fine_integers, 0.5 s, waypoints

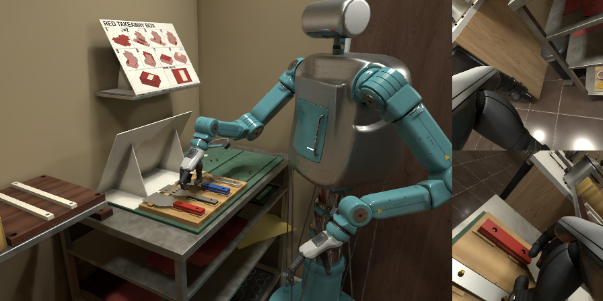R 543 -14 945, 3 2 -100, 76 65 4, 19, tips 17 23 106, 17 70 107, 7 44 74. L 270 330 805, 0 0 -100, -100 0 0, 96, tips 15 12 123, 21 -106 124, 4 -106 125. Base. Camera 699 999 1432, -25 -91 -32, -96 26 0
54310,-1429,94529,13131,28321,477,1898,1654,2296,10636,1688,7020,10738,662,4368,7376,26977,33019,80452,22210,-22211,14,9600,1516,1197,12310,2121,-10565,12425,410,-10618,12530,0,0,0

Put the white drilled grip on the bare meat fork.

47159,-19442,94577,12719,28665,245,2002,1649,2298,10637,1682,7023,10732,664,4368,7386,26973,33009,80444,22214,-22215,0,9600,1513,1192,12312,2123,-10561,12426,410,-10614,12531,1,6,0
